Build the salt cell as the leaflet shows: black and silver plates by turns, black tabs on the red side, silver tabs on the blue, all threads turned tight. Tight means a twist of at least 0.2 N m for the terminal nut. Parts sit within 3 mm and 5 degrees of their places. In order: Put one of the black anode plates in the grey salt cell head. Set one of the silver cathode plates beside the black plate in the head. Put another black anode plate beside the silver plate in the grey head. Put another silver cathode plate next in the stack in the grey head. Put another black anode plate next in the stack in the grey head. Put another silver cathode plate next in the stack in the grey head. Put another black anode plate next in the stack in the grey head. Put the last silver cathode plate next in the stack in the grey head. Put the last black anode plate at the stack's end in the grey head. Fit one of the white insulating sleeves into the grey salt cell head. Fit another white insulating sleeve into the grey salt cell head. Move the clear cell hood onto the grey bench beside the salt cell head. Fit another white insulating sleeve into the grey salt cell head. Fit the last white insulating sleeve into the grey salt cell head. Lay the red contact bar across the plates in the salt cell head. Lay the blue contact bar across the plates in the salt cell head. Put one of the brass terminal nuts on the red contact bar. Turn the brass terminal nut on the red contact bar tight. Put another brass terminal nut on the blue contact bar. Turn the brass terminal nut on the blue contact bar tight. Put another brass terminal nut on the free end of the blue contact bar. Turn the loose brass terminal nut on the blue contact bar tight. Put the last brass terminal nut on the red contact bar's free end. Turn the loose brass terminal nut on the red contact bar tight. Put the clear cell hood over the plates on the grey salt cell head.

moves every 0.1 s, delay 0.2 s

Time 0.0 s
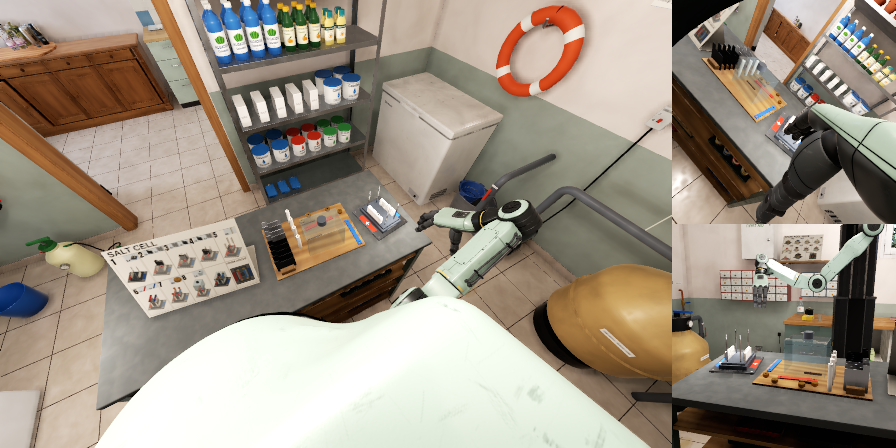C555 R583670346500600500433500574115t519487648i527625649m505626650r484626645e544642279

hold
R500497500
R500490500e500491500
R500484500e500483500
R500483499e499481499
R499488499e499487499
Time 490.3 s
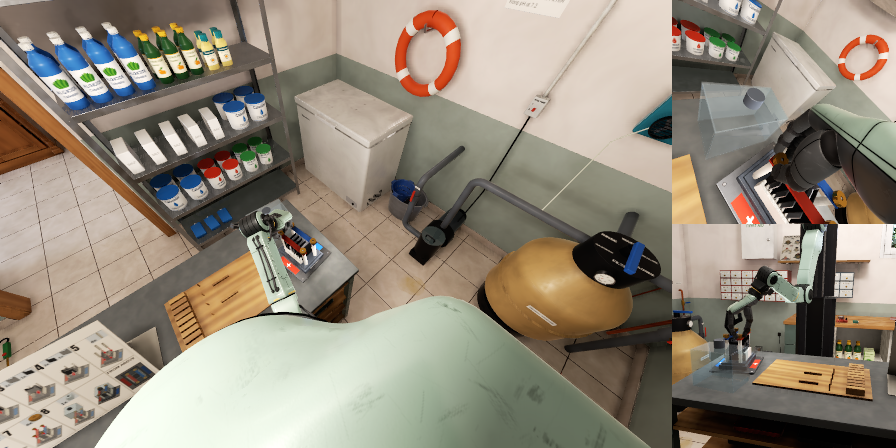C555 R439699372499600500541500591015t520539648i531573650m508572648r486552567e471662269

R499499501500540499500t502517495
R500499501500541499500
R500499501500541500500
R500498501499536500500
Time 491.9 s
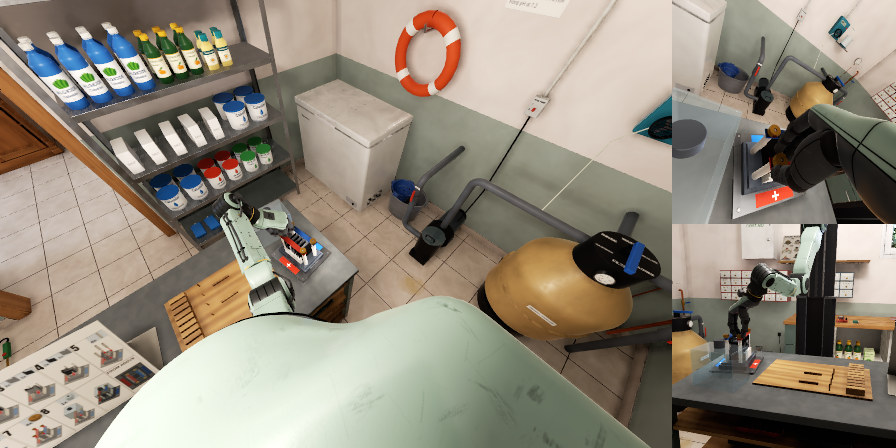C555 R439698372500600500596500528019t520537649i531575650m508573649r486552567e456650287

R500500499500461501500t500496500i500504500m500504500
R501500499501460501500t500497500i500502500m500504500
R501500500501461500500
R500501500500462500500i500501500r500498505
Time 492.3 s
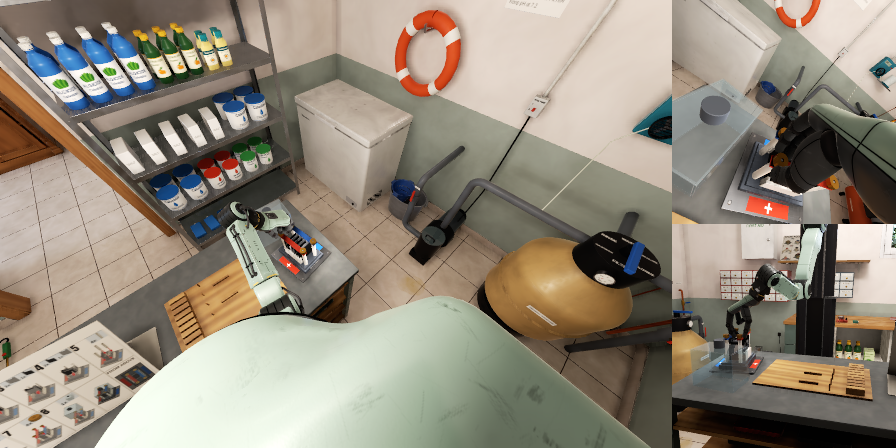C555 R439698372500600499573501568024t520534649i531578650m508577649r486552567e462657279

R500501500500464501500r500496508
R500501500501466501500r500497509
R500500499501467501500r500499507
R500500499500467501500m500501501r500500505
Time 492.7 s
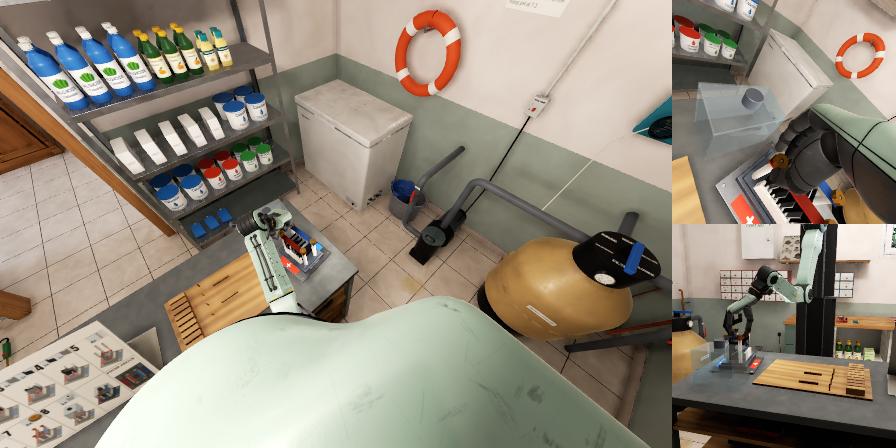C555 R439698372501600500518500598026t520533649i531579650m508579649r486549574e474664267

R500500500500468501500
R500501500500469501500
R500501500500468501500
R500501500499468501500
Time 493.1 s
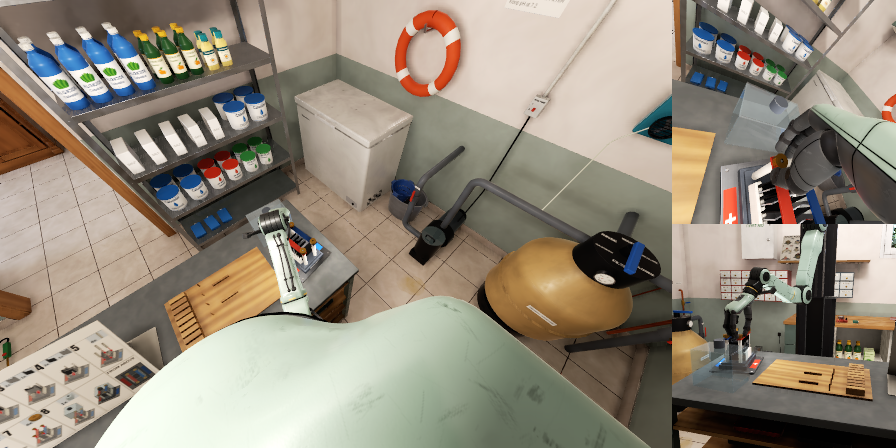C555 R439698372501600500475500597027t520533649i531579650m508580650r486549579e478665266

R500501500499468501500
R500500500499466501500
R500500500499465500500
R500500501499464500500t500503500i500498500m500497500
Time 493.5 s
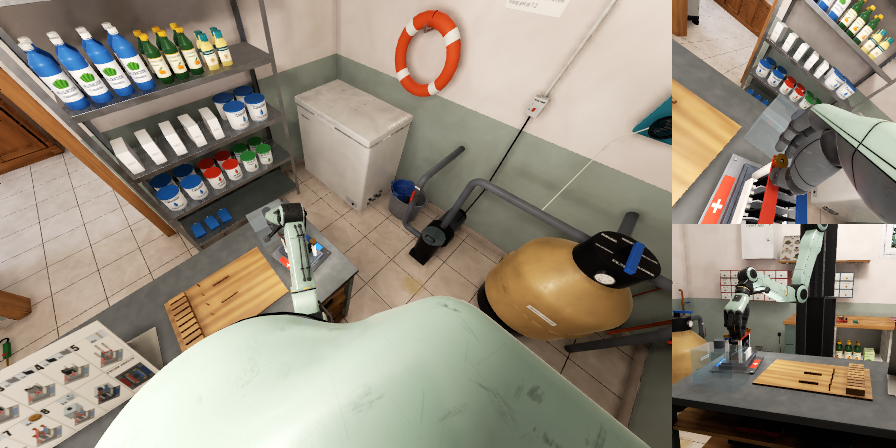C555 R439698372501600501431500573027t520533649i531579650m508580650r486549579e481663271

R500500500499463501500t500505500i500496500m500494500
R500500500499462501500i500496500
R500499500499474500500t499500500i500496500m500495500
R499499500499492500500t499502499i499500500m500499499
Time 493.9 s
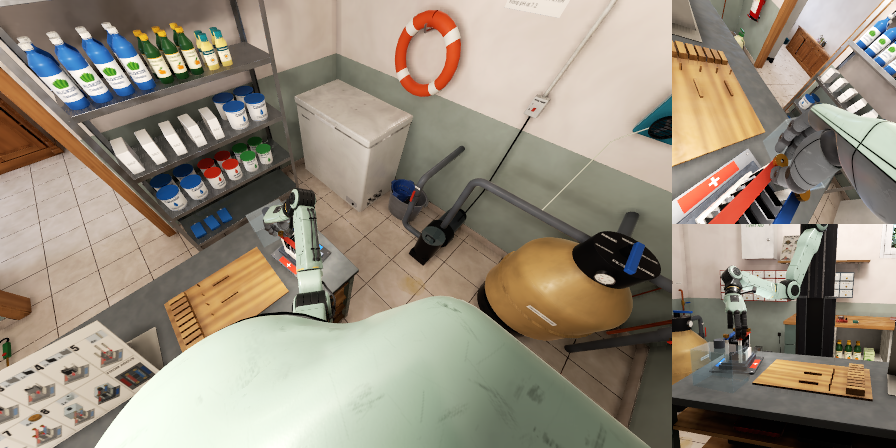C555 R439699372500600501403500525021t520536649i531576650m508576650r486549579e482658284

R499500500499513500500t500514496i499495498m500494497r500500498
R500500499499529500500t502521494i499493498m500492496r500500496
R499499498500536500500t502521494i499492498m500492497
R498499499500537500500t504522493i499491497m499491496r500500497
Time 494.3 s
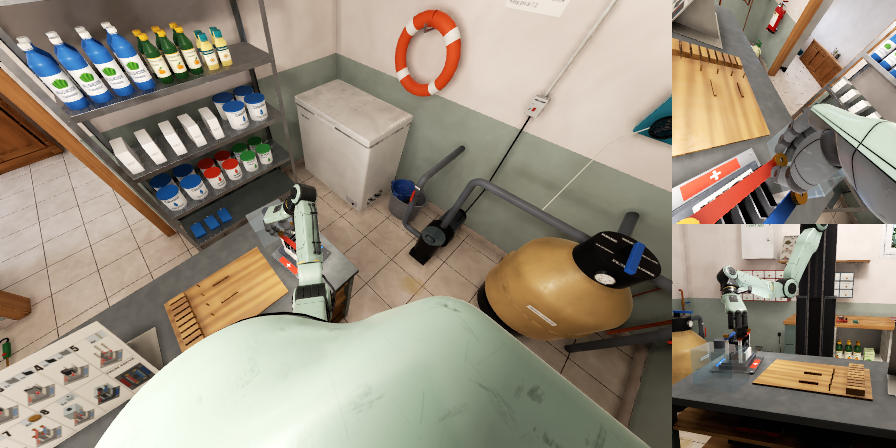C555 R439699372501600500403501524016t519538648i530574649m508572649r486549578e481655288

R498499499500536501500t504523492i498491497m499490496r500500497
R498499499500535500500t505525491i498489496m499489495r500500497
R498499500501534500500t505524492i498490497m500490496r500501497
R498499500501533500500t505522493r500501497
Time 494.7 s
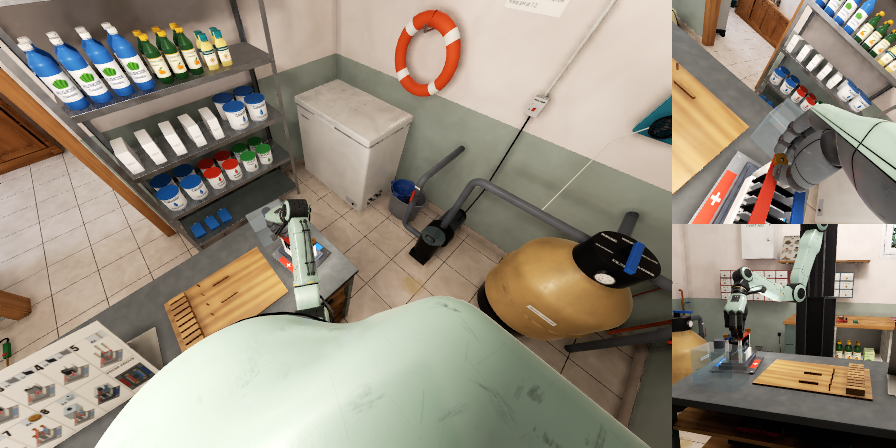C555 R439699372500600499435501576013t518539648i531573649m507571649r486549573e481663272

R498499500501532500500t505521493i498491497m500492497r500501497
R498499500500532500500t505519494i498492497r500501497
R498499500500533500500t505517495m500493498
R498499501500533499500t505516495r500501498
